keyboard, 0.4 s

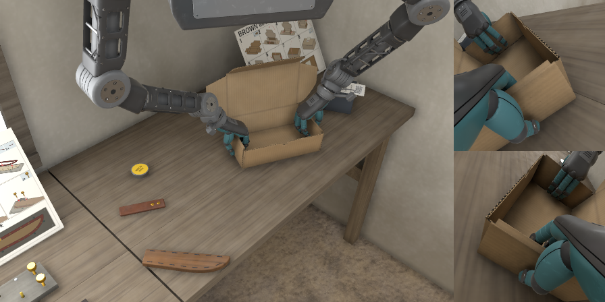R 290 941 1216, 8 100 2, -95 8 -31, 3, tips 17 37 123, 27 54 123, 4 55 122, -13 56 121. L 40 951 1122, 0 100 1, -95 0 -31, 5, tips 16 -36 123, 20 -55 123, 4 -57 124, -13 -56 122. Base. Camera 966, 1 65 76, 100 -1 0

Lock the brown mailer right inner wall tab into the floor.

R> f10 k1 j4 x3 index 1 1 1 L> x5
